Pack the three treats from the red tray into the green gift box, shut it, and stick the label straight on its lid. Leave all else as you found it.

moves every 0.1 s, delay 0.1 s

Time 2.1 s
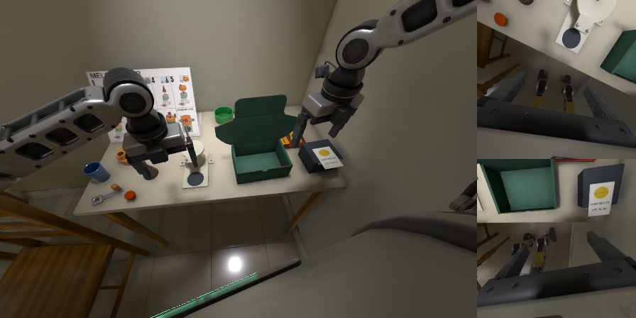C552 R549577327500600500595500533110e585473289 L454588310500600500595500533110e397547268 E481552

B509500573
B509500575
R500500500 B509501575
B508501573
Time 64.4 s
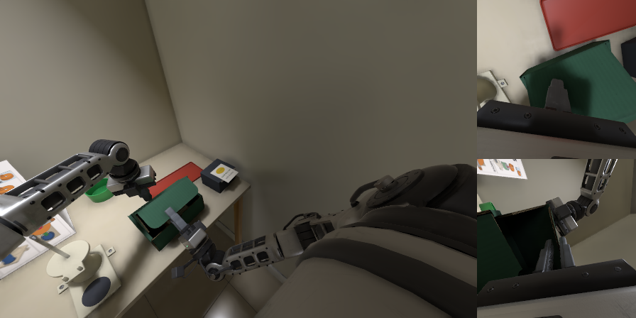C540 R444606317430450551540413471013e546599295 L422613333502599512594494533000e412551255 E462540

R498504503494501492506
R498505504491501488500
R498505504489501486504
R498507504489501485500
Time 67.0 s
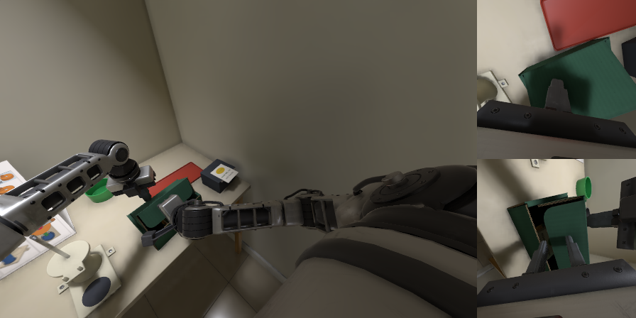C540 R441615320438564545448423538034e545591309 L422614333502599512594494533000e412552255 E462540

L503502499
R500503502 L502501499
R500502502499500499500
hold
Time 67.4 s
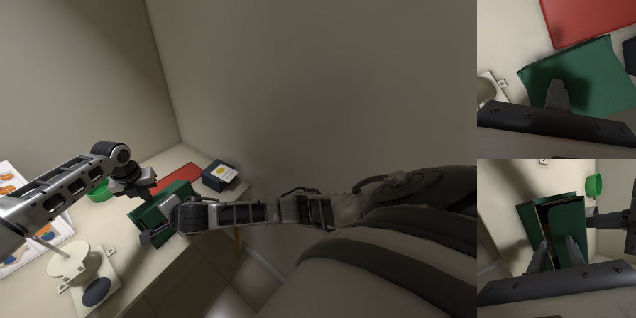C540 R442617319441569543445427541034e544591309 L422614332501599512595495532000e412552254 E462540

hold
R499504502500502498500 L502501499500502499500
R498507502499504498500 L502502499500504499500
R498509502 L503503498
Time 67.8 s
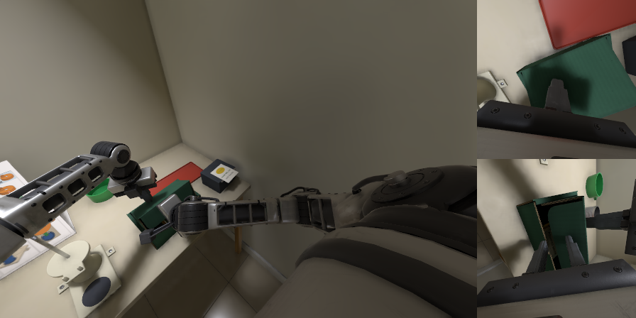C540 R442618319443570543444428542034e543591308 L422615332502599512595494530000e412552254 E462540

R500510502499502499500 L504504498
R502510501 L504505498
R502509500 L503505498
R502508500 L503505498
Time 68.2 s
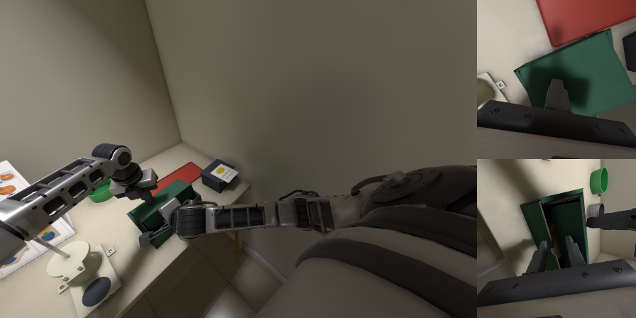C540 R442621319444570543445429544034e543592307 L423616331502599512596494529000e412553254 E462540

R502508500 L502505498
R502506500 L502504498
R501505501 L502503498
hold
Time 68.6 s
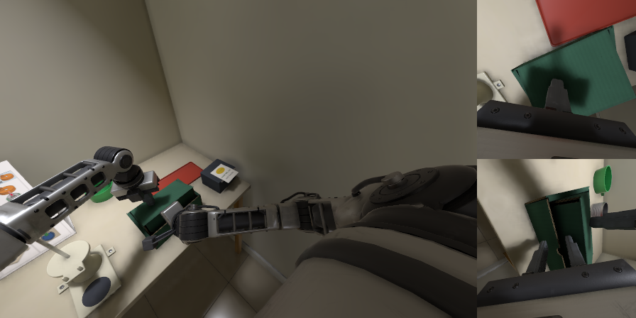C540 R443624318444571543445429544034e545593306 L424617331502599512596494529000e412554253 E462540

R500501502
hold
hold
R505497503501501503500
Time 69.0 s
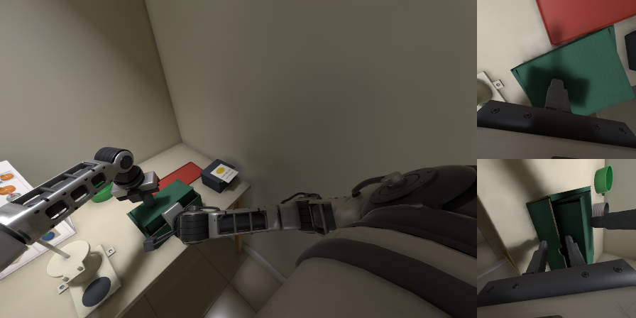C540 R443624318444571543445429544034e545593306 L424618331503599512596494529000e412554253 E462540

R511495506503501507500 L501502500
R514496513504503511500 L501505500
R515500518504504515500 L501508501
R516503519505503516500 L501510501
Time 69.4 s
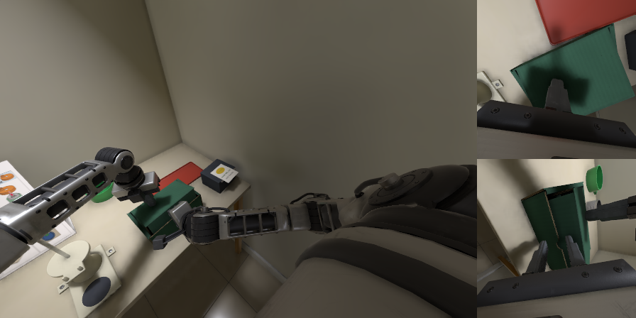C540 R448623321436561548456421542034e556592304 L425619331503599512596494529000e413555254 E462540

R517504519505503517500 L501512500
R517503520505504517500 L500511500
R519502522505505516497 L500509500
R524501525506506515500 L500508500
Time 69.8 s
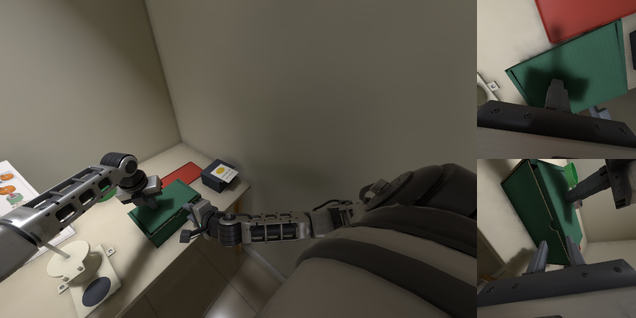C540 R455624330426539555480410537033e568593296 L425623331503599512596494529000e414557254 E462540

R529500528507506515500e519505469 L500507500
R535498531507507512500
R540497534508509508496 L500503500
R543497534509509503500 L500499500
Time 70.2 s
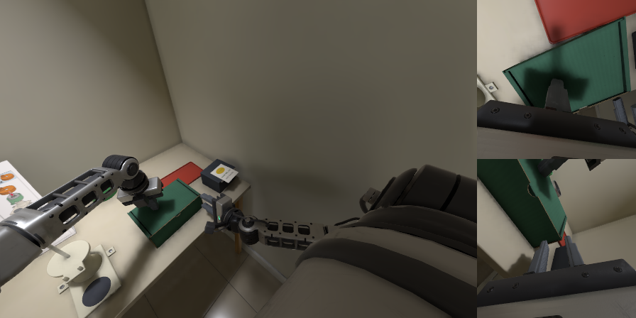C540 R469624343427519565501404529027e576594283 L425624331503599512596494529000e414557254 E462540

R544498532509509498500 L499492501
R543498531509509494500 L499478505500500501500e498486505
R540499528509508491500 L500468511500500502500e503479510
R530500522507506492500 L500467517500501503500
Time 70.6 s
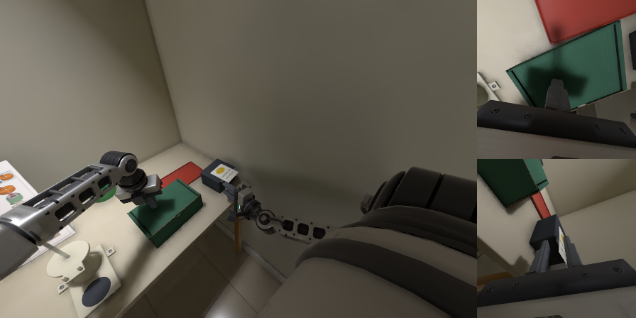C540 R489623357437512576499401516027e583590283 L425617332502599512596495529000e414552256 E462540

R518501515504504494500 L499471520500501503500
R508501507502502497500 L499479517
R502500502 L500488511500501501500
L500494505
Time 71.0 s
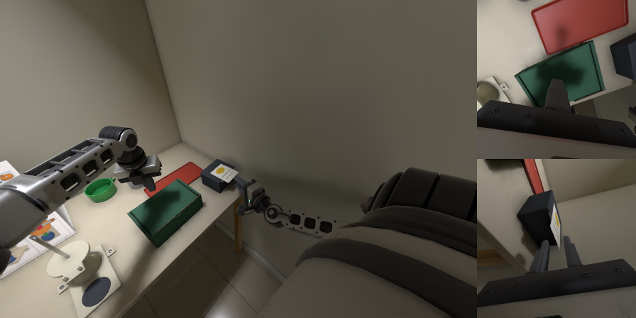C540 R496623362441512580493401510027e584588283 L425606340499599511596498528000e422545262 E462540

L500499501500500501500
hold
R500500500 L500500500
R500500501
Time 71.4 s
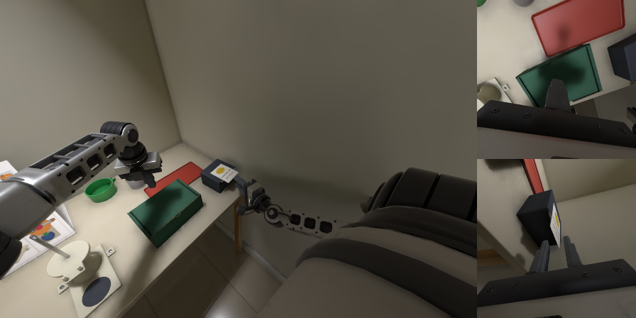C540 R496623362441512580493401510027e584588283 L425606340498599511596499527000e423545262 E462540

R497501504
R494501508
R491502512
R490502514500499500487
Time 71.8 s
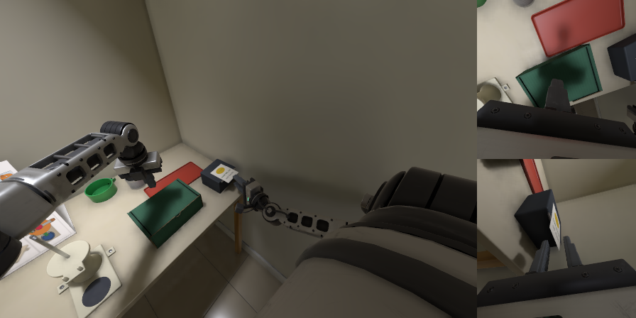C540 R493624366441512580493401510027e581590285 L425605340498599511596499527000e423545262 E462540

R491502512
R493501509
R496501505
hold
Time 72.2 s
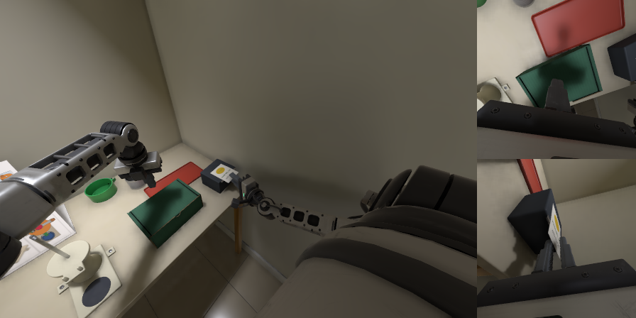C540 R490624370441512580493401510014e578591288 L425605340498599511596499527000e423545262 E462540

hold
R500500500
R500500500500500500497
R500500500500500500497
R500500500500500500497
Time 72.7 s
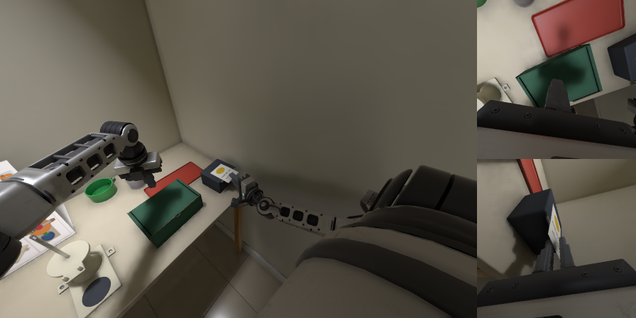C540 R490624370441512580493401510011e578591288 L425605340498599511596499527000e423545262 E462540

hold
R500500500500500500497
hold
R500500500500500500497
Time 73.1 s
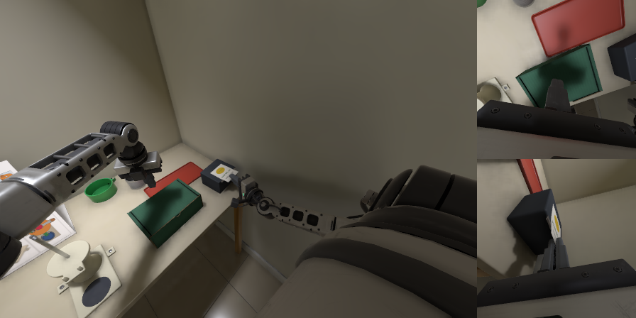C540 R490624370441512580493401510002e578591288 L425605340498599511596499527000e423545262 E462540

hold
R500499500
R502493498
R503485496498501501500e509494500
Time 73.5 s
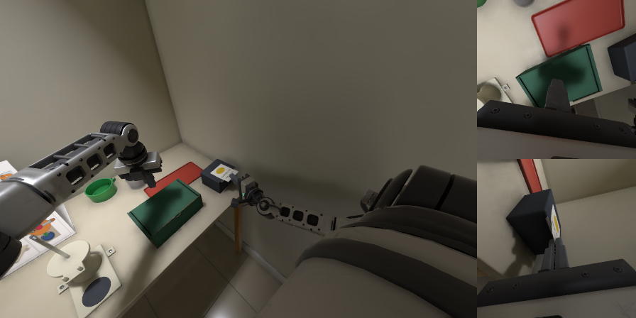C540 R490623370441512580492401509000e579591288 L425605340498599511596499527000e423545262 E462540

R500475491497504500500e512491503 L500500500
R495468487496506499500
R484474483494508497500
R470484482492512495500
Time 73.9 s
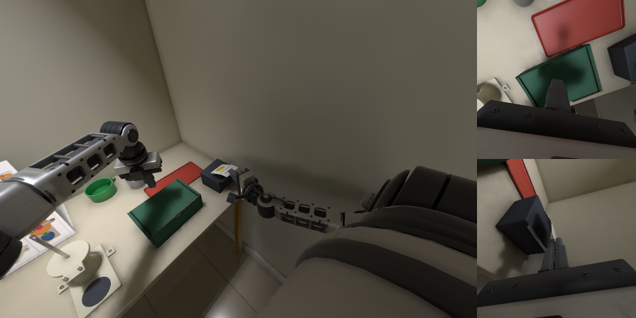C540 R488611364448518584491402515000e581588291 L425605340498599511596499527000e423545262 E462540

R460492479491514494500
R456496476492513494500
R457496471495509496500
R458495467498505498500
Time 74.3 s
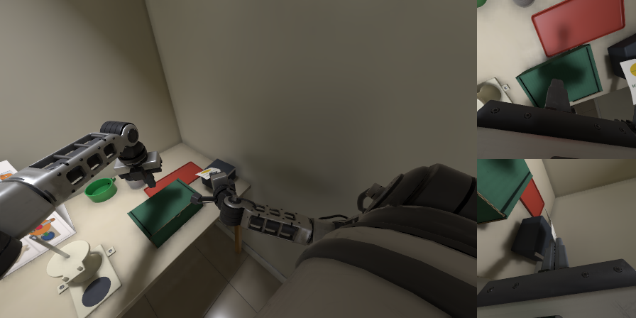C540 R469608353466531589488405528000e558599289 L425605340498599511596499527000e423545262 E462540

R458498465501500500500
R457502465505494503500e474506489
R459505467508490505500
R460507469510487506500
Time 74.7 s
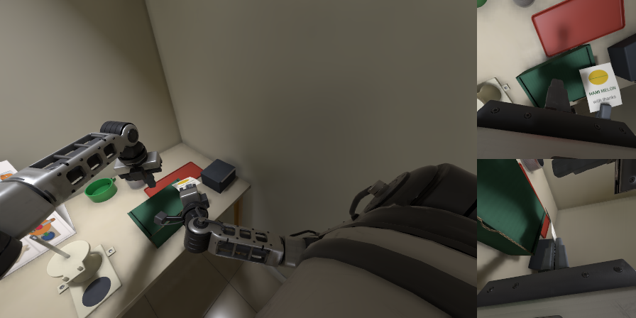C540 R450609338459524588489403521000e544603283 L425606340498599511596499527000e423545262 E462540

R467508474509488506500
R477506481506492504500
R487503489503495502500
hold
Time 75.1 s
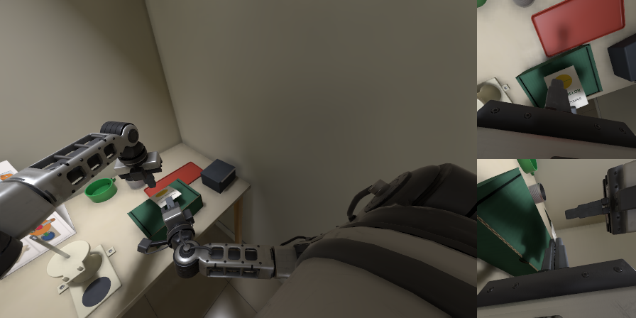C540 R439611329447512584493401510000e541604282 L425606340498599511596499527000e423545262 E462540

R500501500
hold
hold
R500503500 L500504500
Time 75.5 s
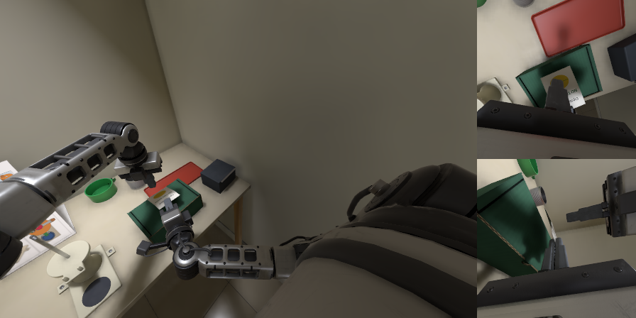C540 R439612329446512583493401510000e541604282 L425606340498599511596499527000e423545262 E462540

R501508500 L501511500
R501513500 L502517500
R500517500 L502521499500499500500
R500516499 L501523499
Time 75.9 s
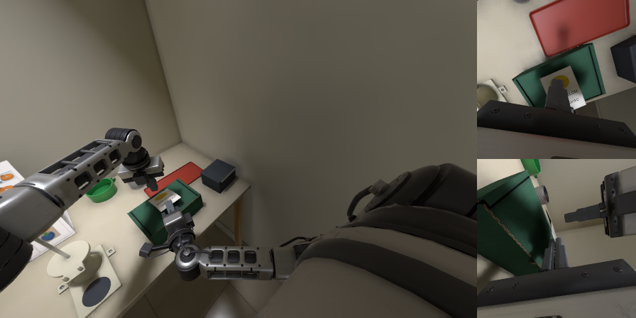C540 R439617329446512583493401510000e541604281 L425612340498599511596499528000e425548262 E462540

R500514499 L502523500
R500510499500499500500 L501519500
L501516500
L500511500
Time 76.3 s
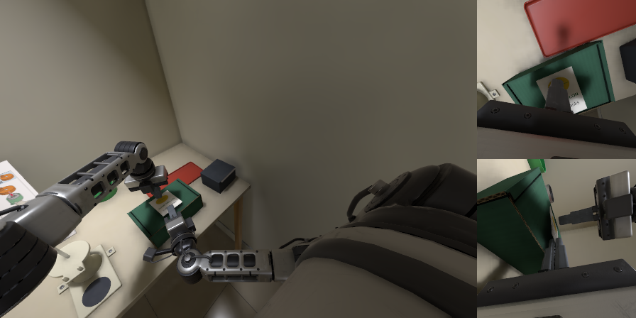C540 R440621329446512583493401510000e541604281 L426621340498599511596499528000e429552263 E462540

L501508500
L500506500
L500505500
hold
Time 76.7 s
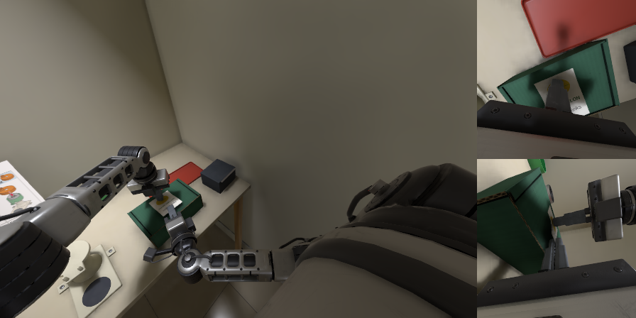C540 R439621329446512583493401510000e541604281 L426623340498599511596499528000e432553264 E462540

hold
R500500500499500500510
hold
hold
hold
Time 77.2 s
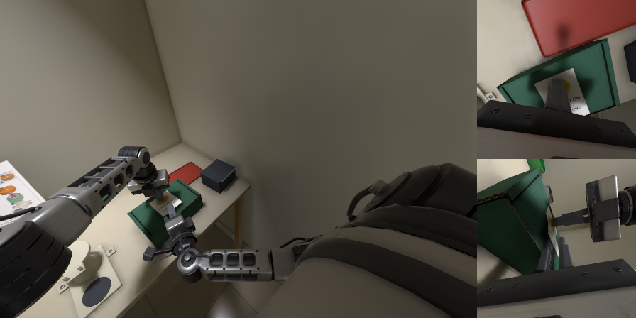C540 R439620329446512583493401510010e540604281 L426624340498599511596499528000e432553264 E462540

R501503499500500500500
R505502494
R509500488
R513498482
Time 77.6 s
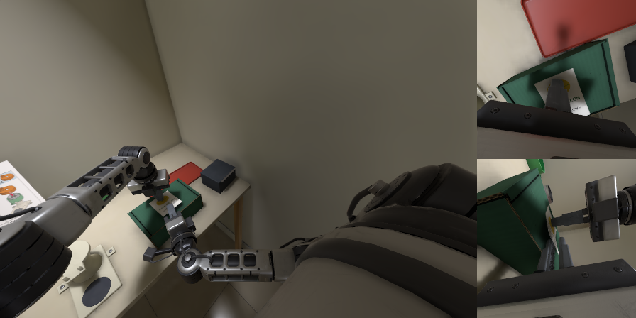C540 R441620328446512583493401510010e543604280 L426623340498599511596499528000e432553264 E462540

R517494485500500500508
R526490501e527497505
R535487518500500500521e535492515 L499503500
R540484527e539487518 L500498500
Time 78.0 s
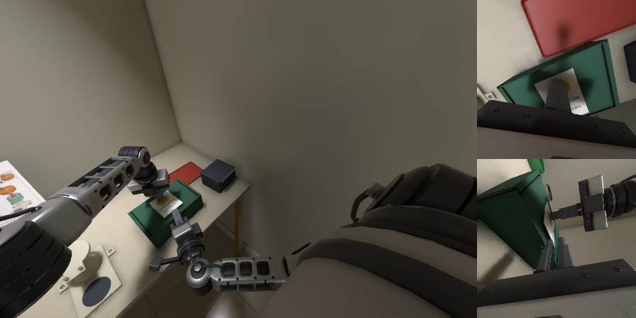C540 R450616325446512583493401510010e554602282 L426623340498599511596499528000e432553264 E462540

R540481526500500500540e540484517 L502493498
R537475521500500500532e537482516 L508491494
R533472515500501500530e533481514 L513494489
R524476509 L514500489
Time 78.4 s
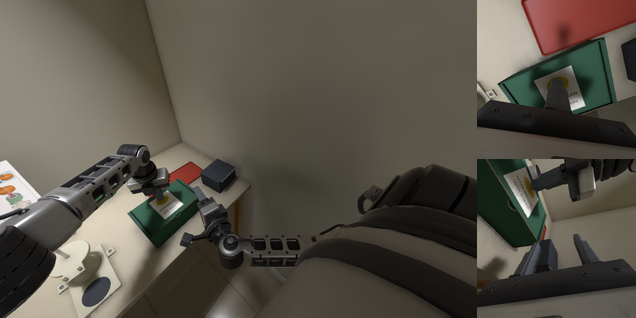C540 R468607335445512583493401510077e571594289 L429621338498599511596499528000e424554260 E462540

R514484504 L511505491
R506493501 L506508495
R502498501 L502508498
L501507500
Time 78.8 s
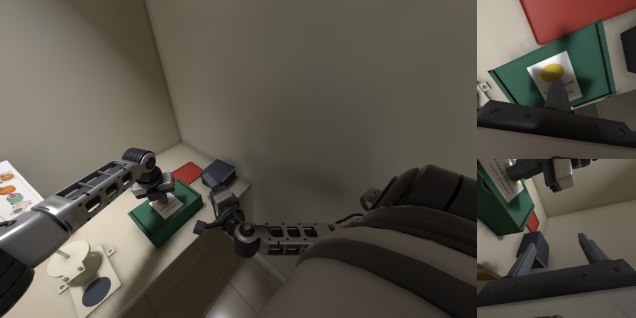C540 R473601337446513583493401510080e575592290 L432623335497599511596499528000e422556259 E462540

L500505501
hold
hold
hold
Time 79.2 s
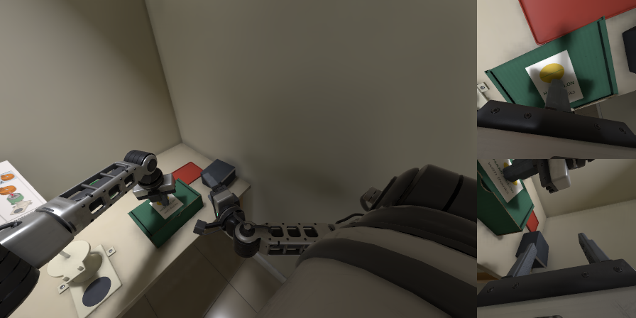C540 R473601337446512583493401510080e575592290 L432624335497599511596499528000e423556259 E462540

L500503500
L501498499e496496500
L503493498
L508492494
L513495490
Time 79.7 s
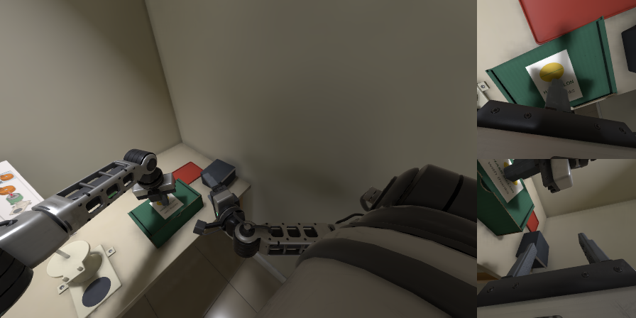C540 R473601337446512583493401510080e575592290 L434622334498599511596499528000e420555258 E462540

L513500489
L511504491
L506507495
L502508499
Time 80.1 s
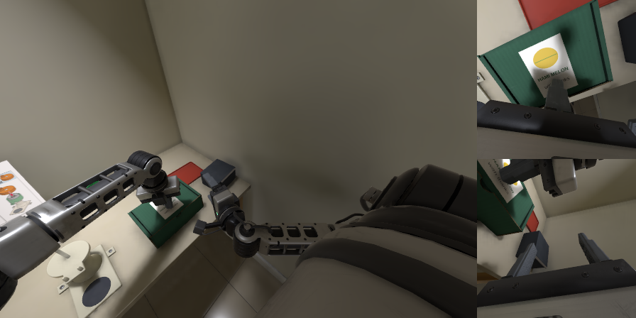C540 R473601337446512583493401510080e575592290 L439622330497599511596499528000e418557256 E462540

L501507500
L500505500
hold
hold
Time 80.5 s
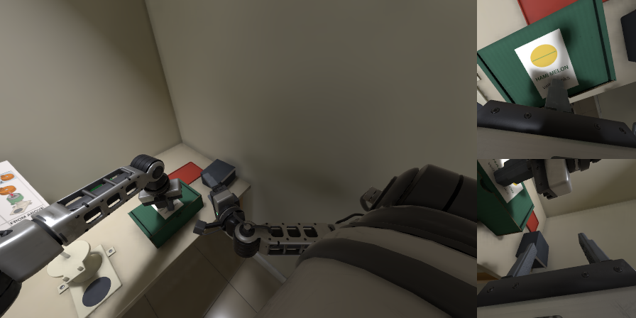C540 R473601337446512583493401510080e575592290 L439624330497599511596499528000e418557256 E462540

hold
L500502500
L500496500
L500487499500500500508
L497475497
L493469493500500499531
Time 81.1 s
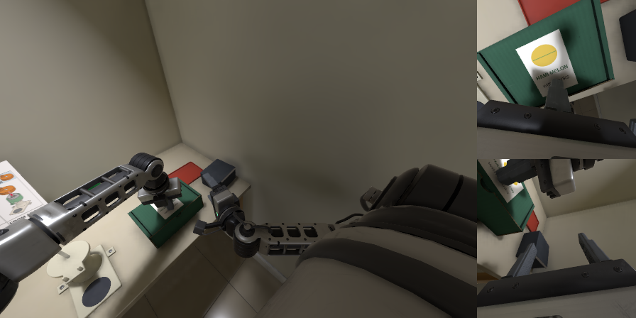C540 R473601337446512583493401510080e575592290 L439620330497599511596499528006e416555256 E462540

L483469484e473485488
L475470477500500500532e466484480
L472472473
L473475473499500500513
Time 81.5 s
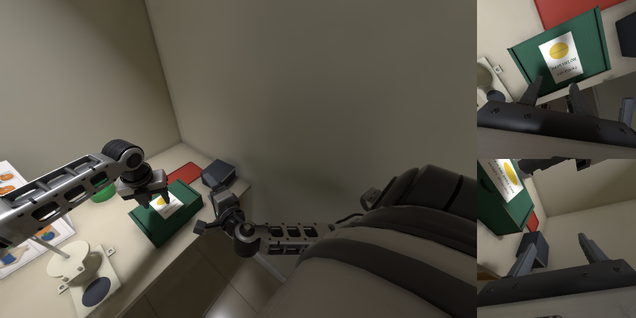C540 R473601337446512583493401510080e575592290 L431606322498599512596499528068e402549247 E462540

L480482480
L488489488
L494495495
hold
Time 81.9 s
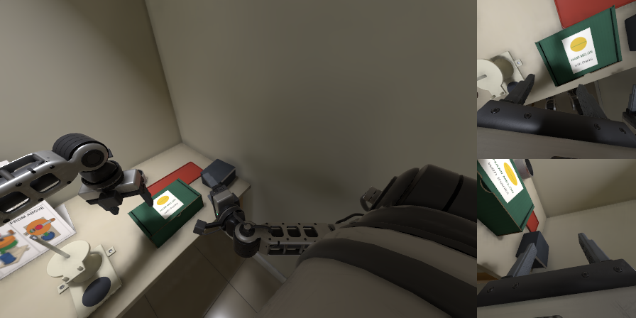C540 R473601337446512583493401510080e575592290 L423599314498599511596499528080e396546241 E462540

L500500500
hold
hold
hold
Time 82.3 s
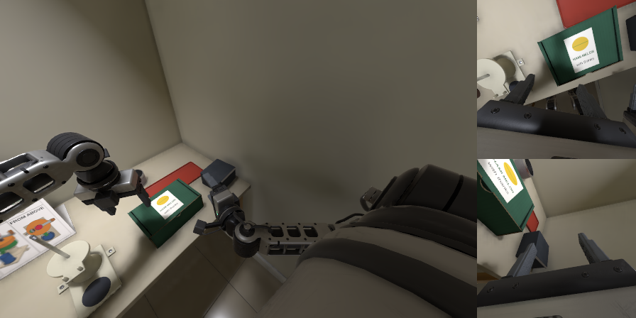C540 R473601337446512583493401510080e575592290 L423599314498599511596499528080e396546242 E462540

hold
hold
hold
hold
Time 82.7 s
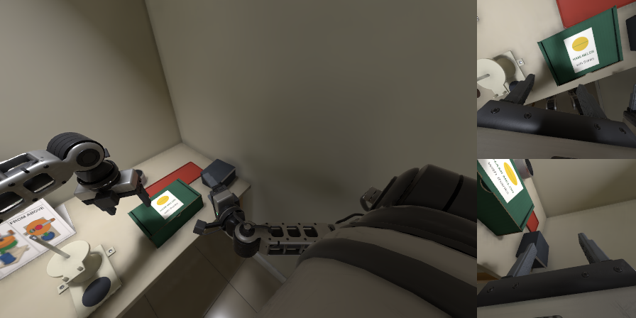C540 R473601337446512583493401510080e575592290 L423599314498599511596499528080e396546242 E462540

done
